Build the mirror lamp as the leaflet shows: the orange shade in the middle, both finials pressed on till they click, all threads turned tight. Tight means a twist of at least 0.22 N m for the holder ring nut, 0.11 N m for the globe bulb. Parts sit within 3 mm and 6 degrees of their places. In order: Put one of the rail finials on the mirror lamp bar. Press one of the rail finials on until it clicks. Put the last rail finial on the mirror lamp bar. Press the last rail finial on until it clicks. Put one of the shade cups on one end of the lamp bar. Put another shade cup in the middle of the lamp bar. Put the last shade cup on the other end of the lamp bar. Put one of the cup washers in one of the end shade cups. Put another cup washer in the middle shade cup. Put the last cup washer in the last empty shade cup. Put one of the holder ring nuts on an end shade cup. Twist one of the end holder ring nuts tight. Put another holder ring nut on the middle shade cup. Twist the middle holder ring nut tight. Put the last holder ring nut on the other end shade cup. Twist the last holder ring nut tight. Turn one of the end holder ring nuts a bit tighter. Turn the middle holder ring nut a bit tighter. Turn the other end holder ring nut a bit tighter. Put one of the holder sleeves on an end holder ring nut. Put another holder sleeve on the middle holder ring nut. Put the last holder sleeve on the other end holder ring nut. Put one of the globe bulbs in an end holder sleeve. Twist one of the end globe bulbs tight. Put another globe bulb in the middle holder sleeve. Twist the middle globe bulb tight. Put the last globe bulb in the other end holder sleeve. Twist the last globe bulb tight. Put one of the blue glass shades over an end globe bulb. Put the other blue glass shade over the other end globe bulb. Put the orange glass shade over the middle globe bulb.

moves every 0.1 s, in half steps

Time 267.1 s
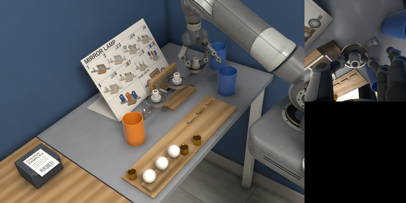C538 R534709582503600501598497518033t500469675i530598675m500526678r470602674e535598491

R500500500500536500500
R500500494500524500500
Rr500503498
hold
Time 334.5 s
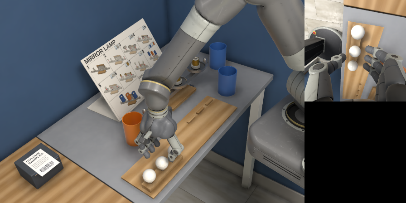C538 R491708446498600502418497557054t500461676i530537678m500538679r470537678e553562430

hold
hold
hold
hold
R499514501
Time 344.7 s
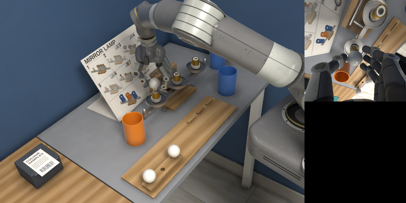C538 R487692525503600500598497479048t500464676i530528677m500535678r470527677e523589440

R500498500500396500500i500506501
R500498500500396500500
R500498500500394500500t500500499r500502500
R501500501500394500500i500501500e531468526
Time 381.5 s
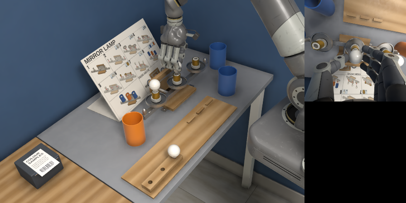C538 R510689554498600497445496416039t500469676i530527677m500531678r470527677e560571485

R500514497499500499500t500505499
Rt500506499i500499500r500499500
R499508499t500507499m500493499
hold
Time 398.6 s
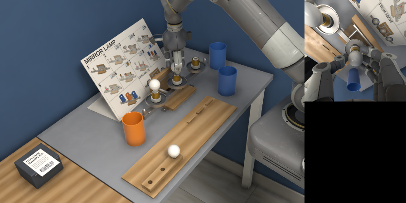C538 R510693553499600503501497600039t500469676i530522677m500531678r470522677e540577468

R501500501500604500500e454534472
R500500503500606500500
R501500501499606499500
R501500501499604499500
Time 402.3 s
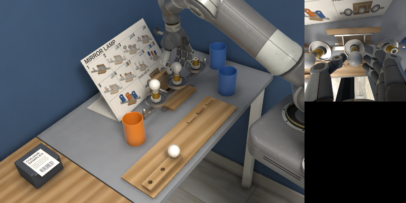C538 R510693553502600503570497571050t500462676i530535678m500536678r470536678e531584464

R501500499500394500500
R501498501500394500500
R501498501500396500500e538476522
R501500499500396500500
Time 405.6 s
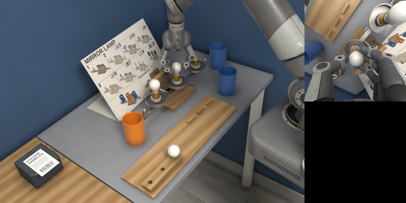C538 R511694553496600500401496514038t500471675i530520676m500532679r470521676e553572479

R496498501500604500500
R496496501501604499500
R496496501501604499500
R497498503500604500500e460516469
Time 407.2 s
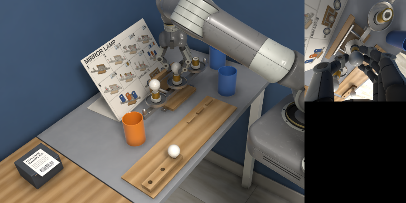C538 R510694553503600500598497482038t500471675i530519676m500532679r470520676e521596460

R506496500500570500500
R504496499500566500500
R507496502501560499500
R508496503500552500500m500484496
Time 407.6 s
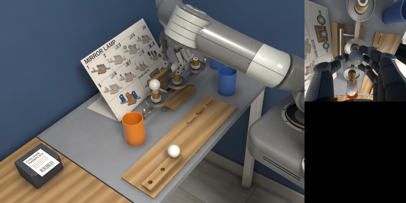C538 R509694553503600498578497438037t500471675i530519676m500531679r470520676e517603458

R508496503500546500500t500516495
R510496504500538500500
R511496503500524500500
R510496502
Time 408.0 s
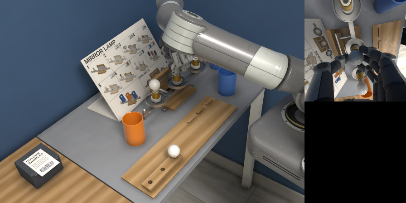C538 R509694553502600497561497421037t500471676i530519676m500531679r470520676e515606458

hold
hold
R501498499500500500500
hold
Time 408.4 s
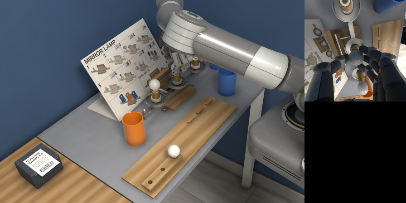C538 R509694553502600497560496420037t500471676i530519676m500531679r470520676e515607459

hold
hold
R500500500500500500500
hold
hold
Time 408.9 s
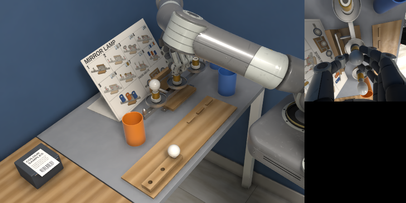C538 R509694553502600497560496420037t500471676i530519676m500532679r470520676e515607459

hold
R500500500500500500500
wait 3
Rt500512496m500486496
Rt500505499m500494499
Rt500499500i500501500m500501500r500501500
Rt500498500i500502500m500502500r500502500
Rt500497500i500504500m500503500r500504500
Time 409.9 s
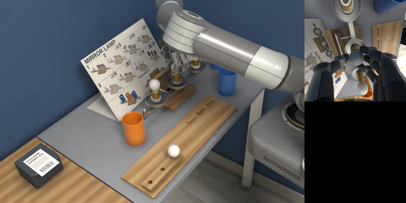C538 R509694553502600497561496421042t500469676i530521676m500534679r470521676e515607459

Rt500496500i500505500m500504500r500505500
Rt500493499i500512501m500504499r500510501
Rt500495500i500511502m500500499r500510502
Rr500508502
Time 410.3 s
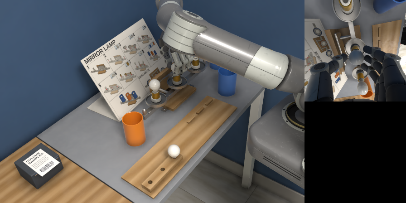C538 R509694553502600497560496420050t500464675i530532677m500537678r470531677e515607459

Ri500504501m500498500
Rr500502500
Rr500502500
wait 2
R506482500500504500500t500497500i500503500m500502500r500503500
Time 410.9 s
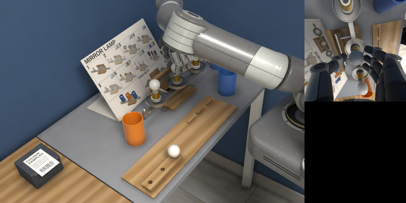C538 R509694553502600497560496420049t500463676i530534678m500536678r470535678e515607459

R510462499
R509442497501502499500
R502432493501500499500
R496448473500492500500
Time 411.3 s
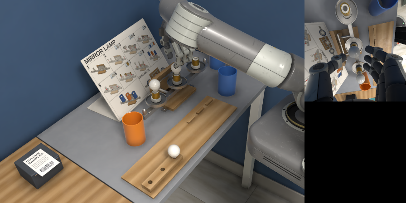C538 R510681552503600498560497420053t500461676i530537678m500537678r470537678e518600457

R494474448499484501500
R493502421500478500500
R491520404499472499500
R491526398499470499500
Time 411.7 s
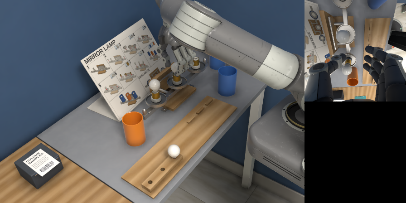C538 R508682533502600498574497432053t500461676i530537678m500537678r470537678e520594442

R492526399500470500500
R492526399500470500500
R491526398499472499500
R489526399499472499500
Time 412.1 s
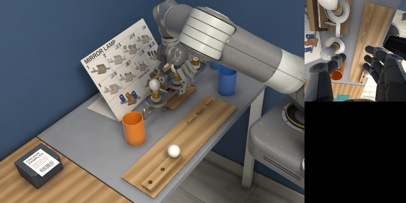C538 R506688511503600499587497451053t500461676i530537678m500537678r470537678e525590422

R491526398499470499500e527496419
R491526398499470499500e530498421
R492526399499472499500
R491526401499472499500
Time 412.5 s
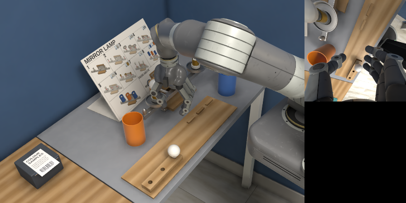C538 R505694488504600500596496472053t500461676i530537678m500537678r470537678e532588404

R492526399500470500500
R491528398500470500500
R491526401499472499500
R492524416497476500500
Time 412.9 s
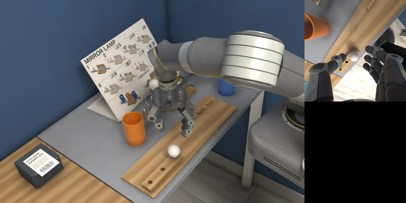C538 R503699468504600501600496492053t500461676i530537678m500537678r470537678e542588389

R494524433499480501500
R497530462
R499536487499496499500
R499530501
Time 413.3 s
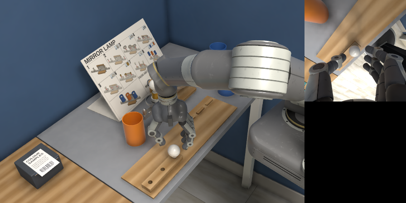C538 R502707459504600501600496502053t500461676i530537678m500537678r470537678e544590384

R500518503
hold
hold
R500500500
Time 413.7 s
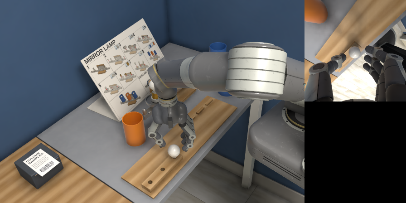C538 R502709459504600500600496502053t500461676i530537678m500537678r470537678e543591384

hold
hold
hold
R500516500
R500532500
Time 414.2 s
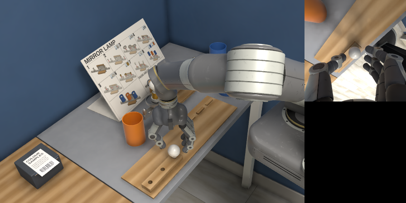C538 R502711459504600500600496502053t500461676i530537678m500537678r470537678e542592384

R499540501
R500540500
R500530500500500503500
R501518501
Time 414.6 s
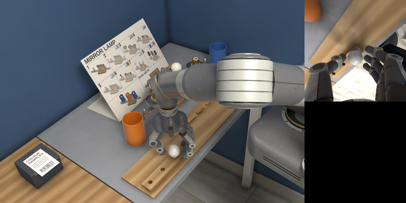C538 R502718459503600500600497502053t500461676i530537678m500537678r470537678e538597385

hold
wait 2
Rt500505500i500496500m500495500r500495500
hold
Rt500505500i500496500m500495500
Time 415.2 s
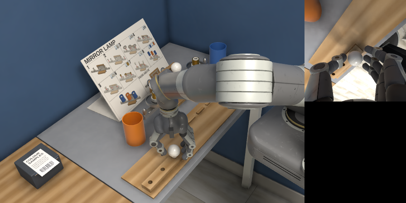C538 R502719459503600500600497502047t500463676i530534678m500534678r470534678e538597385

Rt500505500i500496500m500495500r500496500
Rt500505500i500496500m500495500r500496500
Ri500496500r500496500
Rt500502499i500501500m500499499r500501500
Rt500504499i500501500m500497499r500500499
Rt500506499i500499500m500496499r500499500
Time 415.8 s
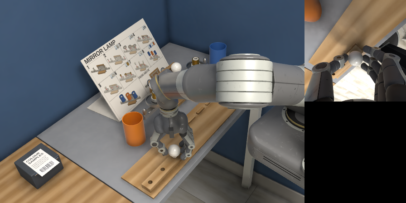C538 R502719459503600500600497502040t500468676i530531678m500531678r470530678e538597385

Rt500505499
Rt500506499i500497500m500494499r500497500
R500500500i500497500m500492499
R500494500t500506499
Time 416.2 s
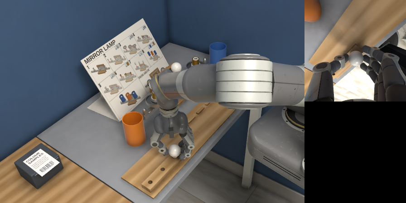C538 R502719459503600500600497502039t500470676i530527678m500532679r470527677e538597385

R500484500r500498500
R500466500
R500448500t500504499m500493498r500499500
R503432503500498500500t500503499r500501500
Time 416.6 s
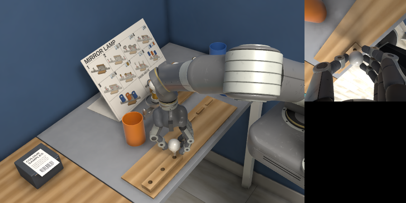C538 R502710459503600500600497502039t500470676i530527678m500532679r470526677e542593385

R503420506500494500500t500502499i500501500m500494498
R506424527500476500500t500502500m500494499
R514446555499446499500
R521466582500422497500t500505499m500493499
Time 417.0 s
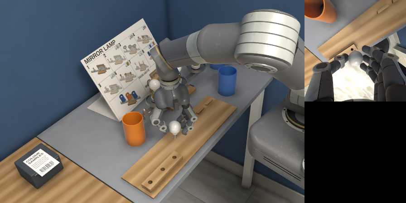C538 R504696467503600501595497531039t500468676i530527678m500531679r470527677e549580392

R523474597500410500500
R526476600500404500500
R526478600500402500500t500504499m500494499
R525478598500404500500
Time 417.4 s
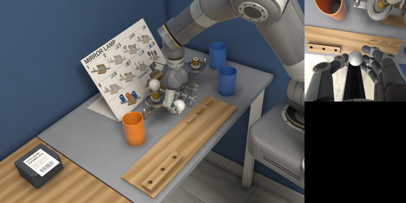C538 R510691490501600502549498587039t500469676i530527678m500531679r470527677e551566417

R526478597503406500500e521468591
R526478594503408500500t500503499e519478581
R524480588500410500500e518484577
R524482588500414500500e517490573
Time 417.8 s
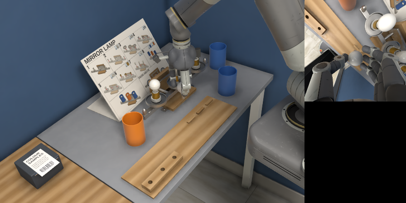C538 R515686510499600502480498598039t500469676i530527678m500531679r470527677e556560437

R522482587501416501500e513494565
R522480584501418501500
R522480581500420500500t500504499m500493498
R522482581501422499500
